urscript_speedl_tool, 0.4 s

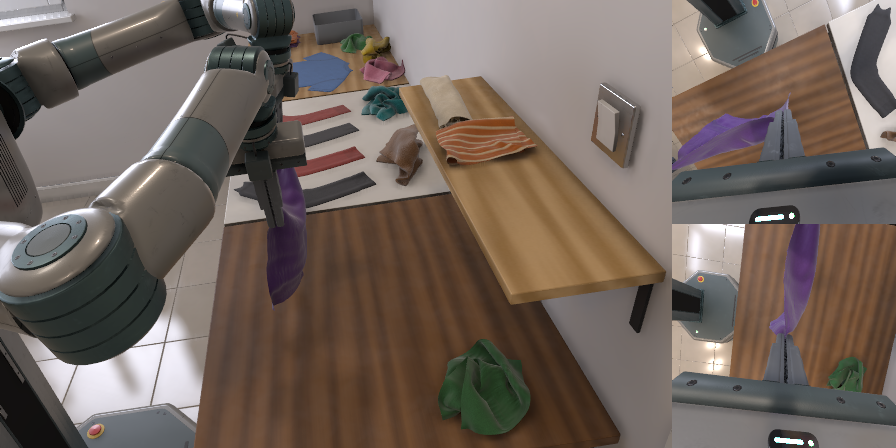R -149 467 719, -2 97 24, 100 0 9, 2. L -169 466 945, -13 99 3, 17 -1 99, 2. Base. Camera 1528, -6 56 82, 99 11 0

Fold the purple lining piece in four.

speedl(in_tool([-0.006, -0.023, 0.001, 0.00, -0.07, 0.00]), a=5) # right
rq_move(254) # right
speedl(in_tool([0.025, -0.002, 0.009, 0.00, 0.00, 0.00]), a=5) # left
rq_move(245) # left
set_base([0.000, 0.000, 0.000])
